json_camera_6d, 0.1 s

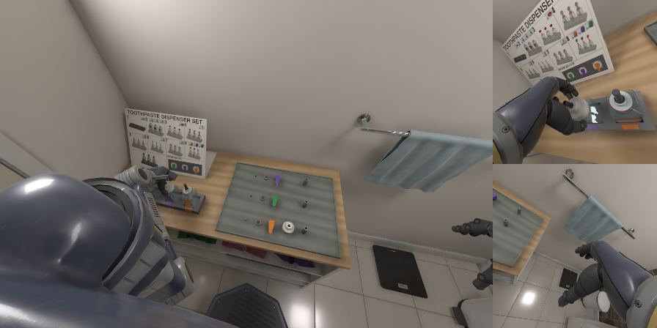R 491 198 402, 0 64 77, 36 -72 60, 96, tips 15 -12 123, 21 106 124, 4 106 125, -13 107 122, -28 104 102. L -332 91 765, 1 64 77, 14 76 -64, 55, tips 15 -12 124, 24 -81 125, 6 -82 125, -10 -40 66, -22 -39 60. Base. Head 26 50. Camera 771, 0 -64 -77
{"right": {"position": [0.491, 0.198, 0.402], "rotation": [-0.933, -0.275, 0.231, 0.359, -0.717, 0.598], "gripper": 0.096, "thumb": [0.015, -0.012, 0.123], "index": [0.021, 0.106, 0.124], "middle": [0.004, 0.106, 0.125], "ring": [-0.013, 0.107, 0.122], "little": [-0.028, 0.104, 0.102]}, "left": {"position": [-0.332, 0.091, 0.765], "rotation": [0.990, -0.117, 0.082, 0.143, 0.759, -0.636], "gripper": 0.055, "thumb": [0.015, -0.012, 0.124], "index": [0.024, -0.081, 0.125], "middle": [0.006, -0.082, 0.125], "ring": [-0.010, -0.040, 0.066], "little": [-0.022, -0.039, 0.060]}, "base": [0.000, 0.000, 0.000], "head": [0.455, 0.874]}

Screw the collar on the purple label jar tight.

{"right": {"position": [0.491, 0.198, 0.402], "rotation": [-0.933, -0.274, 0.232, 0.359, -0.717, 0.598], "gripper": 0.096, "thumb": [0.015, -0.012, 0.123], "index": [0.021, 0.106, 0.124], "middle": [0.004, 0.106, 0.125], "ring": [-0.013, 0.107, 0.122], "little": [-0.028, 0.104, 0.102]}, "left": {"position": [-0.331, 0.091, 0.766], "rotation": [0.855, -0.399, 0.330, 0.518, 0.657, -0.548], "gripper": 0.055, "thumb": [0.015, -0.012, 0.124], "index": [0.023, -0.081, 0.125], "middle": [0.006, -0.082, 0.125], "ring": [-0.010, -0.040, 0.066], "little": [-0.021, -0.039, 0.059]}, "base": [0.000, 0.000, 0.000], "head": [0.456, 0.874]}
